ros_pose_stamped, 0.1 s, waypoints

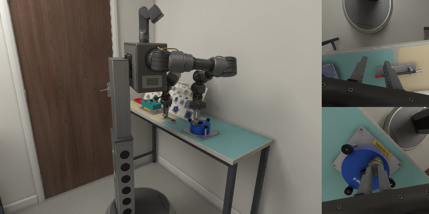R 389 -92 126, 1 0 -100, -95 31 -1, 13. L 246 128 94, 0 0 -100, 5 100 0, 37. Base. Camera -313 -1297 639, 33 89 -30, 94 -34 1
right_pose: {position: {x: 0.3887, y: -0.0916, z: 0.1256}, orientation: {x: -0.587, y: 0.810, z: -0.003, w: 0.001}}
right_gripper: {position: 0.0134}
left_pose: {position: {x: 0.2463, y: 0.1283, z: 0.0944}, orientation: {x: 0.025, y: 1.000, z: 0.000, w: 0.001}}
left_gripper: {position: 0.0375}
base: {forward: 0.0000, left: 0.0000, turn_left: 0.000}

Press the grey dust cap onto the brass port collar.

right_pose: {position: {x: 0.3888, y: -0.0922, z: 0.1166}, orientation: {x: -0.587, y: 0.810, z: 0.000, w: -0.002}}
left_pose: {position: {x: 0.2483, y: 0.1281, z: 0.0946}, orientation: {x: 0.025, y: 1.000, z: 0.001, w: 0.001}}
base: {forward: 0.0003, left: 0.0000, turn_left: 0.000}
